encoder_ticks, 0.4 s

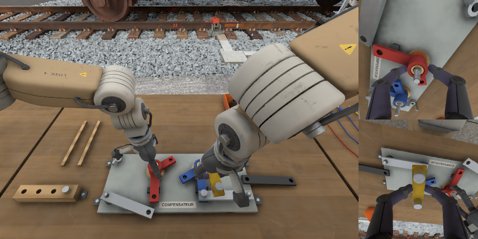R joints 120 4 -104 126 -69 6 113, 305 -87 139, 20 2 -98, -13 99 -1, 20, tips 0 -18 145, 0 18 146. L joints 99 10 -111 94 -62 6 21, 385 81 44, 2 -13 -99, 90 44 -4, 43, tips 0 29 146, 0 -31 147. Torso joints 521. Base. Head 0 45. Camera 102 0 539, 71 0 -71, 0 -100 0
3409,2098,862,3483,1266,2112,3338,20,0,-18,145,0,18,146,3176,2157,785,3119,1343,2119,2288,43,0,29,146,0,-31,147,521,0,0,2048,2049,2559

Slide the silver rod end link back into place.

3332,1998,773,3171,1378,2127,2847,5,0,3,135,0,-14,130,3246,2165,792,3272,1295,2145,2214,58,0,38,146,0,-37,147,522,0,0,2048,2049,2559
